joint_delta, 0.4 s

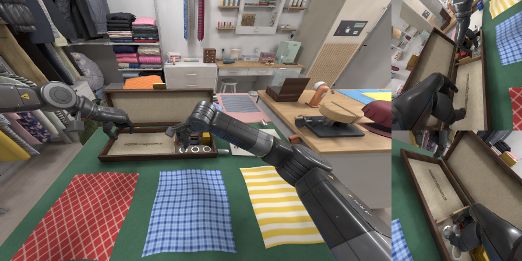R joints 84 18 -67 91 53 -76 35, 575 28 858, 0 1 -100, 84 54 0, 11, tips 15 28 124, 15 63 125, 6 45 63, -10 43 56, -22 41 51. L joints -30 136 29 96 -39 32 136, 569 259 927, 15 10 -98, -57 82 -1, 26, tips 15 -19 124, 15 -75 125, 6 -43 74, -10 -40 66, -21 -39 59. Torso joints 179. Base. Head -3 30. Camera 170 -3 1270, 77 -4 -64, -5 -100 1

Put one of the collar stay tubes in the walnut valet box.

R501503488500500512505489t501515496i502485495m500500500r500500500l501499501 L500500500500500500500499t500500500i500500500m500500500r500499500l500500500 B500500500
